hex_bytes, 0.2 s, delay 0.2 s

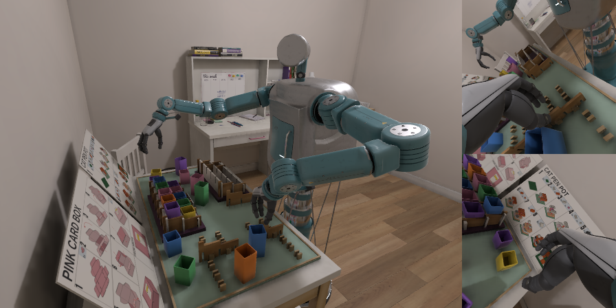R -360 403 1080, 0 100 0, -63 0 -77, 63, tips 15 8 124, 24 85 125, 7 85 125. L 108 464 645, 0 100 0, 44 0 -90, 25, tips 15 -27 125, 24 -67 125, 7 -67 125. Base. Camera 564, 1 37 93, 100 -2 0

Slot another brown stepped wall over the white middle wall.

8008008008008008005968008008008008008008008008007FC7FF8E7800800800E068017E1801800820800800821801800800800
